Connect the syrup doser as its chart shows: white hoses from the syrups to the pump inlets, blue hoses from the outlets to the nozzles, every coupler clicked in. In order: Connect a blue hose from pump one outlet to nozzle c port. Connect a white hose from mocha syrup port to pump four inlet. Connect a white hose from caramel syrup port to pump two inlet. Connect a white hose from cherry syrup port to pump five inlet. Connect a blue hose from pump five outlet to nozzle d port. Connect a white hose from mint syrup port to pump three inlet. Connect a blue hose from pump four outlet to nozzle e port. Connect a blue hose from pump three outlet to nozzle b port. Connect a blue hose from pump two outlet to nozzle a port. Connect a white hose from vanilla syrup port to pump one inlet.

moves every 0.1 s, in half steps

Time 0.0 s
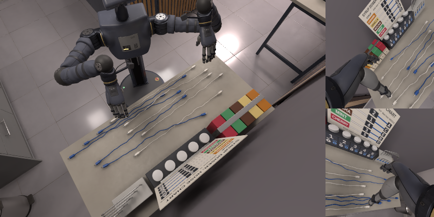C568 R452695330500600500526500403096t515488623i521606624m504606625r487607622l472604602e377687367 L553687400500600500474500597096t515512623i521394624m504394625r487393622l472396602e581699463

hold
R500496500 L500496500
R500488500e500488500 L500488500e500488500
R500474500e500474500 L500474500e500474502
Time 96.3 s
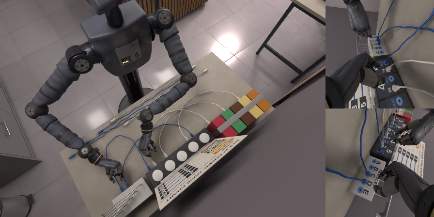C568 R438746246524538411596502527012t515528624i515567625m506543573r490541564l478540557e346696325 L485745281553569450568501573013t515473625i515433625m506456573r490460566l479460559e537709372

R502482557481532497500r500500502e481522540 L547478589507474505500m500500502
R502482555484528499500e489516528 L550482592507474505500
R502486555486526499500r500499501l500500501e494518523 L552486592507474505500
R502490555490526500500r500499501e499522518 L554490594507474505500
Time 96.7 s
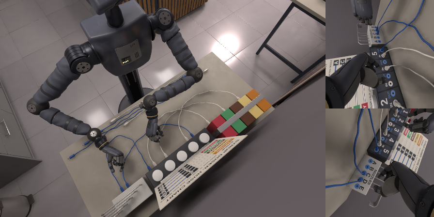C568 R438743258505528404600503506012t515528624i515567625m506543574r490540566l479540559e343699332 L496741301558573464553500584013t515473625i515433625m506456574r490460566l478460559e547712382

R502492555492526501500 L556490593505476505500
R502494555494524501500 L556492593505476503500
R504494554496522501500 L556494593504476501500e537504556
R504496554498520502500 L556498593504476501500e538500560
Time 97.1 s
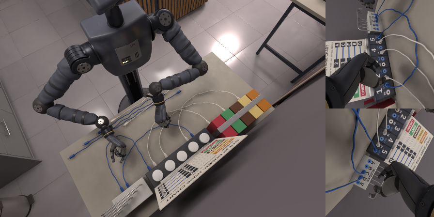C568 R438741270488525404599504488012t515528624i515567625m506543574r490540566l478540559e344706336 L509740321561576475538499592013t515473625i515433625m506456574r490460566l478460559e556715395

R504496552500520502500 L558500591504476501500e537500566
R504498552502520500500 L560500591502476502500e536500571
R504500552502520500500 L565500588502476502500e536494575
R504500554504522499500 L576502577504476499500e537484579
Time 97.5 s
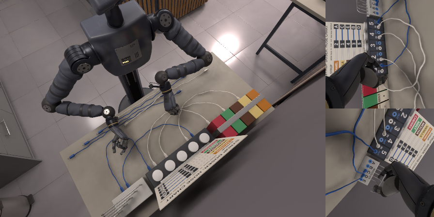C568 R438741282474526407596504474012t515528624i515567625m506543574r490540566l478540559e348715341 L522740341562577487522498598013t515473625i515433625m506456574r490460566l478460559e564714411

R506500554504522499500 L585504565504476497500e537474580
R506502554506520499500 L594506556502476498500e536466583
R504506554506518499500 L597506549502476498500e535458581
R504504552508518499500 L597506549502476498500e529454578
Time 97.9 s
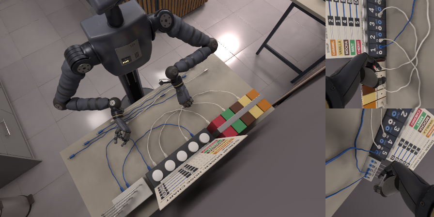C568 R439742294461531413592505460012t515528624i515567625m506543574r490540566l478540559e355725349 L543741353565576500504497600013t515473625i515433625m506456574r490460566l478460559e572707429

R506506552508520499500 L593508554501474496500e523454577
R506508552507520497500 L588510559501474494500e518454576
R506508554509520494500 L584510566501476494500
R504508552509520494500 L579510573503476493500
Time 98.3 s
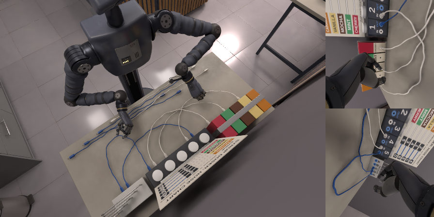C568 R440743305450538422585505448012t515528624i515567625m506543574r490540566l478540559e364734358 L562743367566574513485496599013t515473625i515433625m506456574r490460566l478460559e576696445

R503510550509518496500 L572512580502476491500
R503514548509518494500 L565516586502476491500
R505514546509518494500 L555516589502476491500
R504516544511518494500e533518537 L548518593504476491500
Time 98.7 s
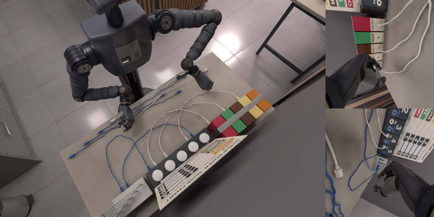C568 R440746316442545432577506437012t515528624i515567625m506543574r490540566l478540559e372740368 L576746386567569526468496595013t515473625i515433625m506456574r490460566l478460559e576685460

R504518542511518492500e531514533 L538520597504476491500
R503518538509518492500 L529520600504476491500
R503520536509516492500 L517522603506476491500
R504520532508516490500e523506557 L505524605506478491500
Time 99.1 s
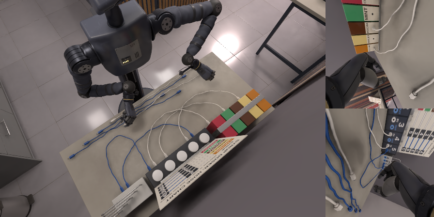C568 R441751325437553443569505428012t515528624i515567625m506543574r490540566l478540559e377742376 L581751408566564540451495587013t515473625i515433625m506456574r490460566l478460559e575676468

R503520526507516493500e522504561 L496524598506480491500
R502522520507514493500e516502542 L490522587506480491500
R500522512505510495500 L489522569505484493500
R500522508 L490524547
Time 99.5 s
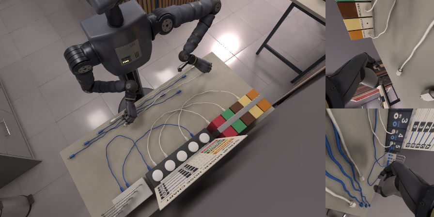C568 R441756329435558452563506422012t515528624i515567625m506543574r490540566l478540559e381743385 L579755426564559550441496581013t515473625i515433625m506456574r490460566l478460559e574674471

R499518504 L493520526
R500510502 L496510511
hold
R500500500
hold
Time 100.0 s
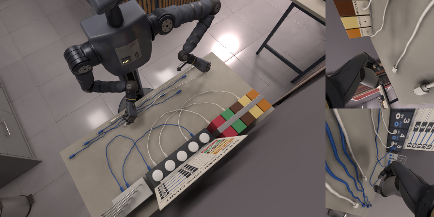C568 R441758329435558452563506422012t515528624i515567625m506543574r490540566l478540559e380742386 L579757429564559550441496580013t515473625i515433625m506456574r490460566l478460559e573674471

R498510500500500498500 L500510498
R496532503 L498532498500498502500
R497546505 L498548500
R498546502 L500548500
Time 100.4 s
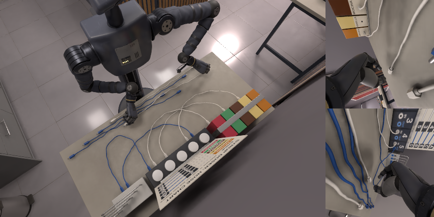C568 R441763330435559452563505422012t515528624i515567625m506543574r490540566l478540559e379742386 L579763429563559551440495580013t515473625i515433625m506456574r490460566l478460559e573679470

R500538500 L500538500
R503524495 L500522500
R503512495 L500510500
R503508495 L498508498
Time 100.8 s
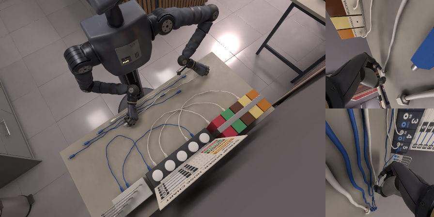C568 R441769329435559452563505422012t515528624i515567625m506543574r490540566l478540559e378742386 L579769428563559551440495580013t515473625i515433625m506456574r490460566l478460559e573684469

R504510497 L498510500
R502510498 L500512500
R500508500 L500510500
R500506500
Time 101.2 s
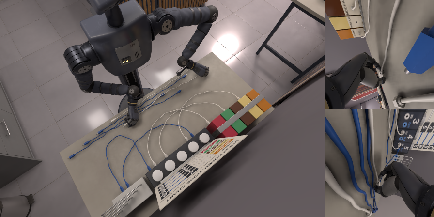C568 R441771329435559451563505422013t514527624i515567625m506543574r490540566l478540559e379742386 L579771428563559551440495580012t515473625i515434625m506456574r490460566l478460559e572685468

Rt501500500
R500504500502500500500 L500504500
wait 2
Rt501505500i500496500 Lt500494499i501505500
L500502500
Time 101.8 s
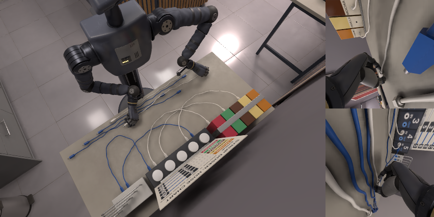C568 R441771329435559452562504422012t514528624i515566625m506543574r490540566l478540559e379742386 L579771428563559550440496580011t515471625i515434625m506456574r490460566l478460559e572686468

Rt501505500i501495500 L500502500502500502500t500495500i501505500
R498504500t500504500i501494500 Lt500497500i501507499
Rt500503500i501494500 Lt500501500i501503499
Ri501495499 Lt500494498i501510497m500500499r500500499l501500499
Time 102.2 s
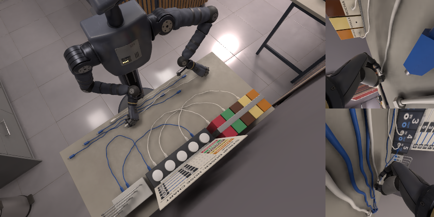C568 R442771329436559451563504422005t515534624i515564626m506543574r490540566l478540559e379742386 L579771428563558551440495580006t515467624i515437626m506456574r490460566l478460559e572686468

Rt501509497i502488496m500500498r500500498l501500499 Lt501486496i503516495m500500497r500500497l501500497
R496502501t501515495i503482494m500500497r500500497l501500497 L498502502t501483494i503520493
R498496502t501517494i503481493m500500497r500500497 L498496502m500500497r500500497l500500498
R498488502m500500497r500500497l500500498 L498486502t502484494m500500497r500500497l500500498
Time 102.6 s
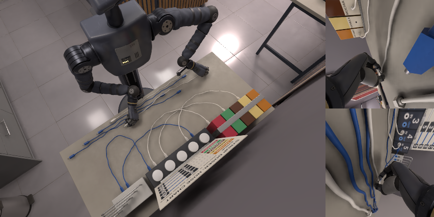C568 R441770329435559452563505422002t515535624i515561625m506543571r490540563l479540557e379742386 L579771428563559551440495580002t516465624i516440625m506456571r490460563l479460556e573685468

R500478500t501515495i502485495m500500497r500500497l500500498 L500478500t501486495i502514495m500500497l501499498
R500472500t501510497i502491498m500500497r500500497l500501498 L500472500t500492498i502508498m500500497r500500497l501499498
R500466500t500508497i501493498m500500497r500500497l501501498 L500466500t499494498i501507498m500500497l500499498
R500464500m500500497r500501497l500501498e505502495 L500464500m500500497r500499497l500500498
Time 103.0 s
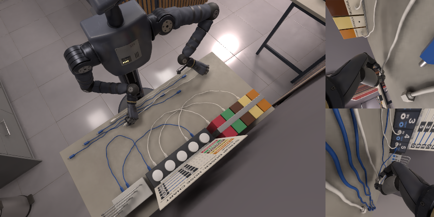C568 R441765329435559452563505422003t516535624i516561626m507544567r490540560l479540554e379742386 L579765428563559551440495580003t516466624i516440625m506456567r490460560l479459554e573681470

R500476500t500508498m500500497l500501498 L500476500t499493498m500500497l500500498
Rm500500497l500501498 Li501507498m500500497r500499498l500499498
Rm500501498r500501499
hold
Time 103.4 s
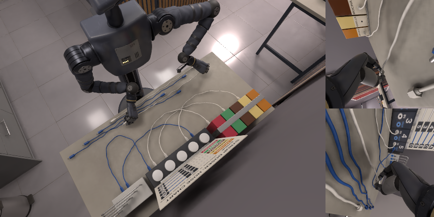C568 R441762329435559452563505422003t516534624i515561625m507544564r490541557l479542552e380742386 L579762429563559551440495580004t516466624i516440625m507456564r490459557l478458551e573678470

Lm500499499r500499499
Rr499501499
L500498498
R500492498 L510492486
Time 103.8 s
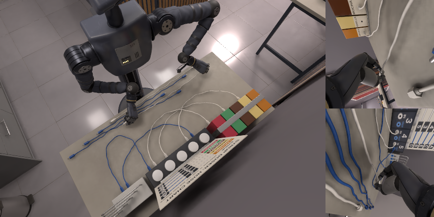C568 R441762329435559452563505422003t516534624i515561625m507545564r490542557l478542551e380742386 L579762428563559551440495580004t516466624i516440625m507455563r490458556l478458551e573678470

R500482498 L521484470500502500500
R502480500497494505500 L527478460500508500500
R502480502492486510500 L530478456500514500500
R504478501486478513500i501493498 L535476447498522500500
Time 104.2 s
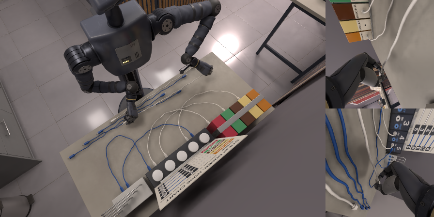C568 R442757329436556447566505425003t516535624i515561625m507545564r490542557l478542551e379742385 L584758420566559548445494583004t516466624i516440625m507455563r490458556l478458551e574676470

R504478501484472513500 L539474436498528502500
R508476500482470514500 L543470427498530502500t500490497i502509497r499499499
R512472500482468514500r500501500 L544468421498532500500t500489497i502511497
R518470497482468514500 L543466417498532500500t500487496i502512496
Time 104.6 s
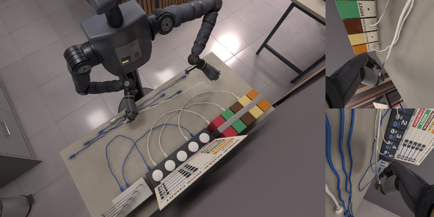C568 R444751328445541428581504441003t516535624i515561625m507545564r490542557l478542551e373740380 L593751404574559532464495593004t516466624i516440625m507455563r490457556l478458551e574671470

R523470494484468511500 L541466413498534502500t500485495i502514495
R528470489483466507500e477490453 L536466412498536502500t500484494i502516494
R532472488485464505500e478488447 L531466413496536501500t501483494
R540472484488464502500t499508497i501492498 L512468424496538501500i503516494
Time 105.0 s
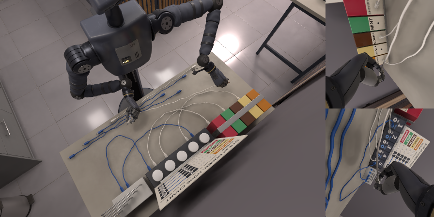C568 R451744326463528411593504463003t516535624i515561625m507545564r490543557l478542551e368738371 L601744385579560512489495599003t516465624i516440625m507455563r490457556l478458551e575669470

R547472481492464501500 L495472440498538500500
R553474480496462501500 L481476453498538502500
R559478477500462498500t499510497i502489497 L476478458498540502500
R564482472504462497500t499512496i502487496 L468482461498540502500
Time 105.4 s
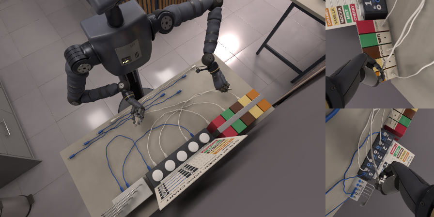C568 R463739321489525404599503489003t516535624i515561626m507545564r490543557l478542551e367736360 L598739372578561489517496598003t516465624i516440625m507455563r490457556l478458551e574667470

R569486467508462499500t500514495i503485495r500500499 L462486462496538503500
R573490466514464499500t501516494i503484494m500500499e523484418 L459492465496538501500
R573496466516464499500t501517494i503483494e529478413 L456498470498536500500
R575500464520466500500 L451504477500536502500
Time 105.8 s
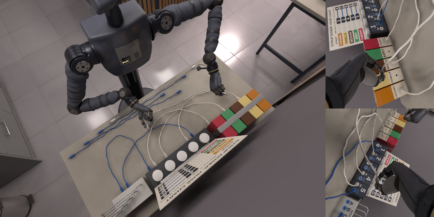C568 R480737314515532406599502516002t516536624i516561626m507545563r490543556l478542551e372733343 L589737364572561466544498590003t516465624i516440625m507455563r490457556l478458551e574666471

R574504462523466504500t501517494 L449508479498534502500t500485495i502515495
R574510460523468506500 L448514485498532502500t500484494i502516494
R574518460523468506500 L450522485498532502500t500489496i502511496
R573528458524468508500 L467530465498532502500t499494498i501506498
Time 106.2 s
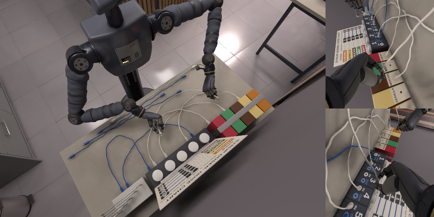C568 R497740306534547419592501540002t516536624i516561626m507545563r490543556l478542551e381726325 L578740360560561449565499576003t516465624i516440625m507455563r490457556l478458551e575668470

R571534456524470510500 L490540445500530502500
R561542458522476510500 L504544436498526500500t500493498
R550548460518482507500 L513546439498520500500t500491497i501509497
R533544471509490504500 L510544457500510500500t500493498i501507498
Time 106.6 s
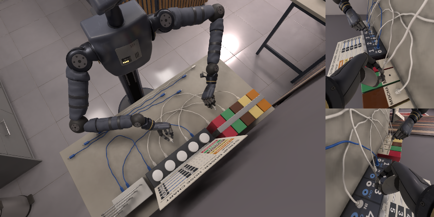C568 R510749298544560434583500555002t516536624i516561626m507545563r490543556l478542551e391717312 L577749347549562438578500562004t516466624i516440625m507455563r490457556l478458551e578678459

R519536480 L509534474t500492498i501508498
R509520492t501514495i501486495 L503522493t500490497i501510497
Rt500509497i500491497m500501500r500501499l500500499 Lt500493498i501507498
Rt500507498i500493498r500501500
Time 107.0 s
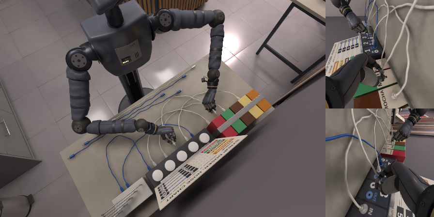C568 R513754296545562435582500557002t516536624i515561625m507545563r490543556l478542551e394716311 L578754343549561438579500561003t516466624i516440625m507455563r490457556l478458551e579682455

Ri501493498 L500500500
Ri501492498l500500501
hold
hold
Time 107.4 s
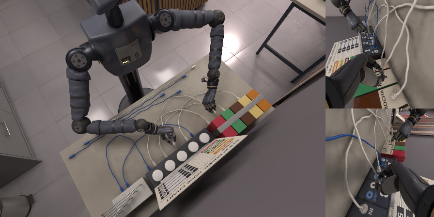C568 R513754296545562435582500557003t516535624i515561626m507545562r490543556l478542551e394716311 L578754343549561438579500561004t516466624i516440625m507455563r490457556l478458551e579682455

R503516495504494501500 L503514495502502502500
R506532489507492505500 L508528490505504503500
R511530482507494505500 L511528484505504503500
R513522483i501493498 L511520484503502504500
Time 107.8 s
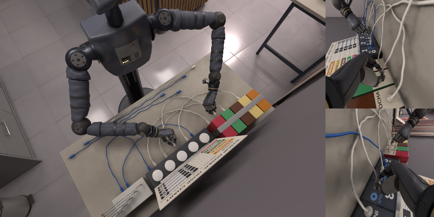C568 R515759294545565439580500560003t516535624i515561626m507545562r490543556l478542551e396713308 L579758341546564438580500560004t516466624i516440625m507455563r490457556l478458551e580682450

R510510486502498500500m500499501r500499500 L510510488
R506500491500498500500t500507498 L507504493
R506498491 L508498490
R510500488 L508500488
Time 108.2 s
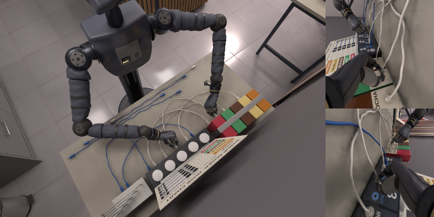C568 R516760291546565440579500561003t516535624i515561626m507544563r490543556l478542551e399711307 L581760339546564438580500560004t516466624i516440625m507455563r490457556l478458551e581682447

L506500489
L503500495
Rt500510497i502491497 Lt499491497i501509497
Rt500512496i502489496 Lt500489497i502510497
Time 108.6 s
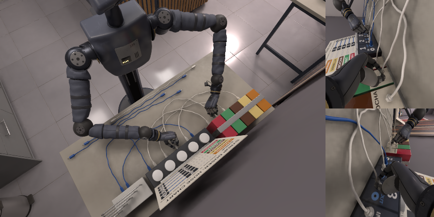C568 R517760290546566440579500561003t516535624i516561626m507544563r490543556l478542551e400711306 L582760338545564438580500560003t516466624i516440625m507455563r490457556l478458551e581682446

Rt499510497i501491497m500501500r500501499 Lt500487496i502512496
R501500496 L504500497t500482494i503517494
R504498489t500516494i502485495r499500500 L507502495t502472487i505527487m500500501r500500501
R507498482t501522491i504479492 L512502490t503467483i507533482
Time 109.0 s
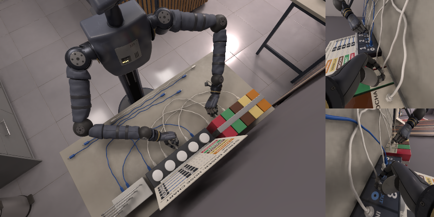C568 R517760290546565440579500561002t516536624i515561625m507545563r490543556l478542551e400710306 L582760338545564438580500559002t517464624i516440625m507455563r490457556l478458551e581682445

R510500478t502525489i505475489 L517502485t503467483i507534482
R510502476t502527487i505471487 L519502484m500500499r500500499
R512502475t502530485i506468484r500500499 L521502484t502468484
R511502473t501533483i507465482 L523502481
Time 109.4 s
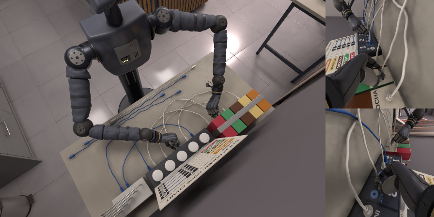C568 R518760288547566440579500561000t518538623i516561625m507545563r489543556l478542551e402708304 L584760336545564438581501559001t518463623i516440625m507455563r490457556l478458551e581682443

Rl501500499 L519504484
Rm500500499
Rt501532483
hold
R507502482t500523489i504475489 L514502489t500476490i505525489
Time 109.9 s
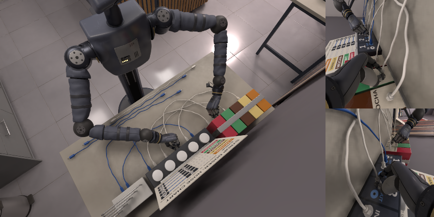C568 R519760287547566441579500562000t518538623i516561625m507545562r489543556l478542551e402708304 L584760336545564438581501559001t518464623i516440625m507455563r490457556l478458551e582682442

R502502491500500500500t500507498i501492498 L507500495500500500500t500493498i501508498
R500502498t500499500i500501500 L502500498t500501500i500499500
R500502498t499498500i499502500 L502500498t500502500i500498500
Rt500497500i500503500 Lt500502500i500497500
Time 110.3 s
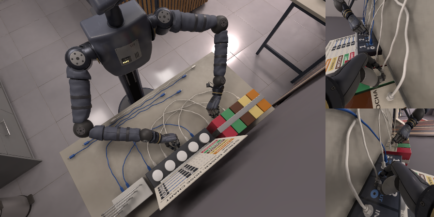C568 R519760287547566441579500562004t518536623i516564626m507545562r489543556l478542551e401708304 L584760335545564438581501559005t518466624i516438625m507455563r490457556l478458551e582681443

R496498503t500495500i500503500m500500501r500500501l500500501 L496496503t500504500i500496500m500500501r500500501
R491490508t499493501i500504500m500499505r500499502l500499501 L491490508t498506500i499495500m500500502r500502503l500501501
R480472514t498494501i499502500m500499506r500498506l501498505 L485472515i500498500m500501507r500502506l501502505
R470458516502504502500i499500500m499500506r500499504l501497505 L477458521498496498500t498503500m500501504r500501504l500501504
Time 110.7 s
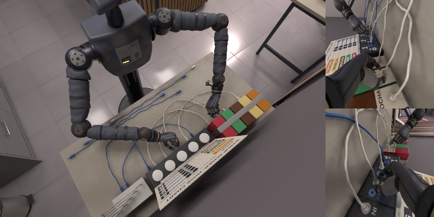C568 R516756289546566441579500561013t517528624i515568626m507544568r490541560l478540554e399708304 L582756337545564438581501559012t516472624i515433625m507456567r490460560l479460554e582679445

R464460513505510503500t498498500m499500506r500499507l501499505 L471460522493490495500m500501506l501502503
R461468507505514503500m500499505l500500504 L471472520492486491500m500500505r500500502l500501504
R460472505505516505500i500499500r501499503 L473478519492484489500i499500500m499500505e480530544
R450472505505520505500m500500502r500500502 L467476518490482488500r500500502e481526538
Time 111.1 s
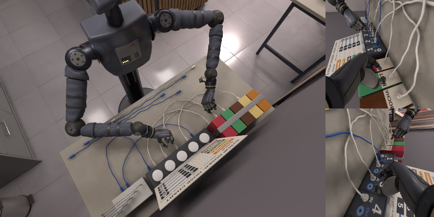C568 R507749291538569439585500552013t515527624i515567626m507543573r490540565l478539559e391708306 L576749342555557440574500567012t516473624i515434625m506456573r490459563l478461558e578683456

R427470503507526507500r500500501l501500501 L455474523487476484500m500500502r500500502l501500502e478532537
R407470501507530507500 L442474529486472482500r500500502l501500501
R398472499507532507500 L434476531486470480500r500500502
R395480491507532505500 L432480529486468480500
